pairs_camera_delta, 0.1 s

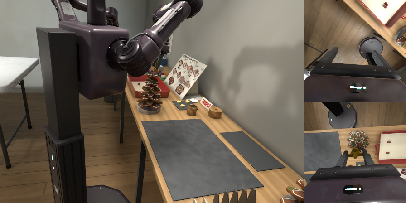R 24 -211 1129, -26 90 34, -29 -41 87, 46. L -281 -300 1356, -10 91 40, 72 35 -61, 110. Base. Camera 555, 10 -91 -40

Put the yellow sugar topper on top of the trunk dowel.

R: position x=+0 y=+2 z=+0 rotation rx=+0.1 ry=+0.0 rz=+0.1 grip=-4 | L: position x=+1 y=+0 z=+0 rotation rx=+0.0 ry=+0.0 rz=+0.1 | base forward=+0 left=+0 turn_left=+0.0
